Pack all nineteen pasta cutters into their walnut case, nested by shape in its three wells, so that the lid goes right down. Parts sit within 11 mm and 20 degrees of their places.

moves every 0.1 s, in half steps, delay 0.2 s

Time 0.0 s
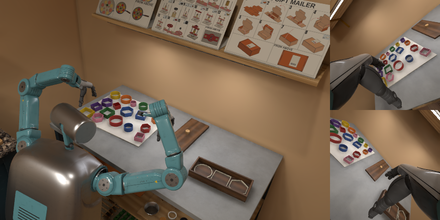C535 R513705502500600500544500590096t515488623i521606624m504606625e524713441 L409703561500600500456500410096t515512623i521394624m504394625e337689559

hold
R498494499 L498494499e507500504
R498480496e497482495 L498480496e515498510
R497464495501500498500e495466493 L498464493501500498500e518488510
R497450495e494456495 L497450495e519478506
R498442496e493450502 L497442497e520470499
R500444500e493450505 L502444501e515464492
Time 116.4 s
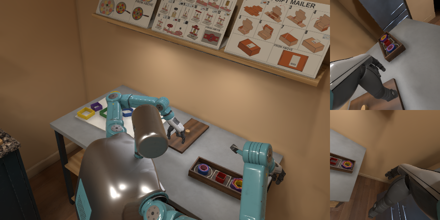C535 R596680405500600500589500546096t515488623i521606624m504606625e565688351 L527752547501600500408501540045t515494624i515413625m507456574e433715575

L396500552500494500500e388496442
L394500548499494502500e399500436
L395502547499494502500e415504433
L394504545500494503500e423502430
L399508542500494503500e436506433
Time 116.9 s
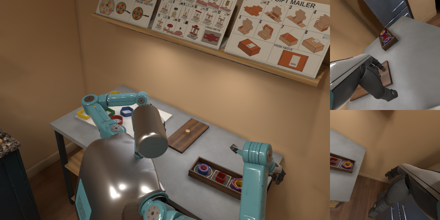C535 R596680405500600500589500546096t515488623i521606624m504606625e565688351 L499752560501600500406501534045t515494624i515413625m507456574e405714559

L421526532e454506446
L447544520e471506464
L475544510
L490530505
L499516502
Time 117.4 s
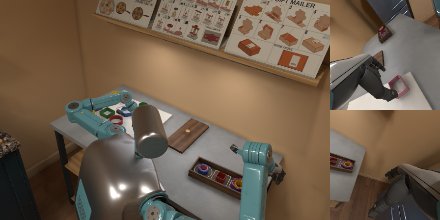C535 R596679405500600500589500546096t515488623i521606624m504606625e565688351 L479758568500600500405500531045t515494624i515413625m507456574e394715546

hold
hold
hold
L501520498t499493500i500506500
L501536498t499488500i500512500
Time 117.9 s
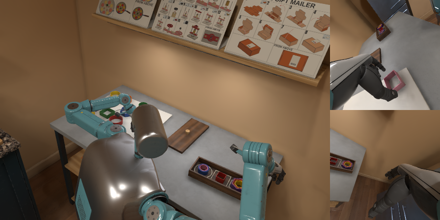C535 R596680405500600500589500546096t515488623i521606624m504606625e565688351 L479761569500600500405500531045t515494624i515413625m507456574e394715546

L500534500t500487500i500512500
L502522501t500489500i500511500
L500512500t500502500i500501500
Lt501499500i501504500
Lt501494499i501508499m500500497
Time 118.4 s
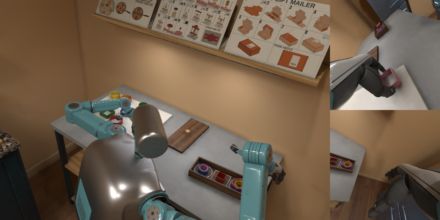C535 R596680405500600500589500546096t515488623i521606624m504606625e565688351 L479767568500600500405500531031t515485624i515423626m507456574e394715547

Lt501490499i501510499
Lm500500497
Lt500488499i501512498m500500497
Lm500500497
L500494500m500500497
L500486500t500489499m500500497
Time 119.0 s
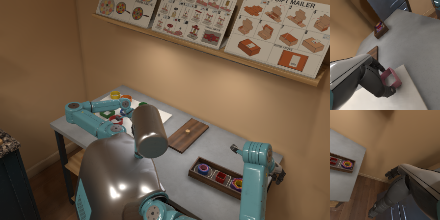C535 R596680405500600500589500546096t515488623i521606624m504606625e565688351 L479768568500600500405500531030t515485624i515424625m507456570e394715546

L500468500
L502446501m500500497
L511428496e506504511
L532420488m500500497
L561436476500502500500
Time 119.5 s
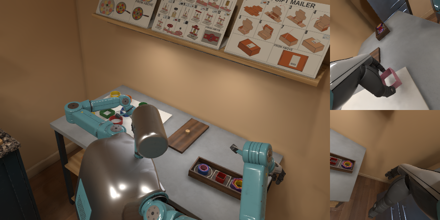C535 R596680405500600500589500546096t515488623i521606624m504606625e565688351 L479759568500600500405500531030t515485624i515425625m507456566e394715547

L586470466500504500500
L601492461500506500500m500499499
L605500456498506499500
L605502453498506499500
L603502452500506500500
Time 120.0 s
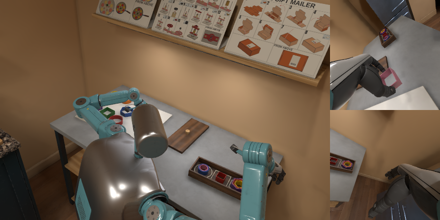C535 R596680405500600500589500546096t515488623i521606624m504606625e565688351 L498749561499600500406499534030t515485624i515425625m507456563e410713563

L602502451501506498500
L600500450500506497500
L598500445500506497500
L598500443501506498500
L597502441501506498500e617502515
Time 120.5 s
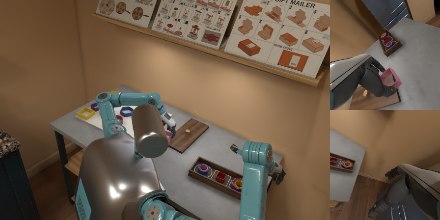C535 R596680405500600500589500546096t515488623i521606624m504606625e565688351 L525749548499600500408499539030t515485624i515425625m507455563e439715576

L594502439500506500500
L592502434500506500500
L591500433500506497500
L588500430500506497500
L586502429501506498500e606494468
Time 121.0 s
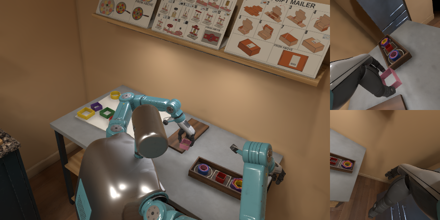C535 R596680405500600500589500546096t515488623i521606624m504606625e565688351 L550749532499600500410499544030t515485624i515425625m507455563e470716577

L584502425501504498500e601490461
L583502424501504498500e598492453
L581502422498506499500e593496446
L581500422498506499500
L576506426501506498500
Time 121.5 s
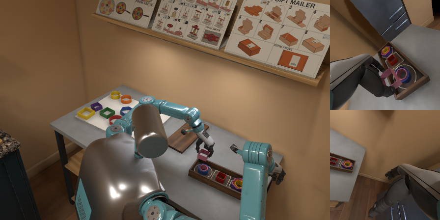C535 R596680405500600500589500546096t515488623i521606624m504606625e565688351 L572750512499600500413499549030t515485624i515425625m507455563e497714565

L569514430
L555524447500502497500
L533532468
L516534488
L505524497
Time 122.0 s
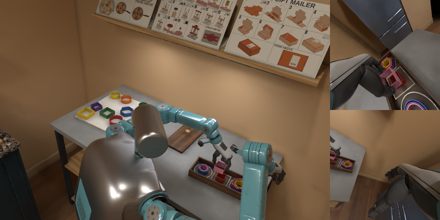C535 R596680405500600500589500546096t515488623i521606624m504606625e565688351 L590753495499600500414499552030t515485624i515425625m507455563e513716551

L502512501
hold
hold
L500500500
hold
